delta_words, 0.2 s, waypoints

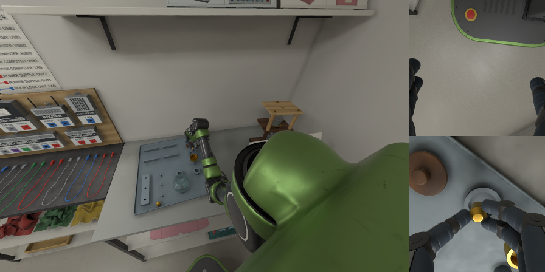R -82 670 654, 0 100 0, 83 0 -56, 11, tips 0 -15 145, 12 14 146, -12 12 146. L -183 874 -217, -9 99 8, 72 12 -68, 126, tips 0 75 145, 12 -74 147, -12 -74 147. Base. Head -47 41. Camera 1492, 0 65 76, 100 0 0

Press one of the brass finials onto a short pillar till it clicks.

R right 7 up 61 away 4 cw 1 close 11t500512495i500490496m500491496 L right 0 tipaway 0 B500500500
